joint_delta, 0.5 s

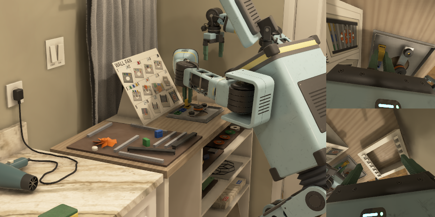R joints 148 26 -102 44 -74 104 -163, 659 -314 214, 0 0 -100, 0 -100 0, 110. L joints 128 -8 -91 48 94 -92 -18, 605 -57 45, 0 0 -100, -96 -29 1, 15. Torso joints 305. Base. Camera -960 1743 706, 66 -69 -28, -72 -69 0

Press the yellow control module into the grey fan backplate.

L494505499513496505503485
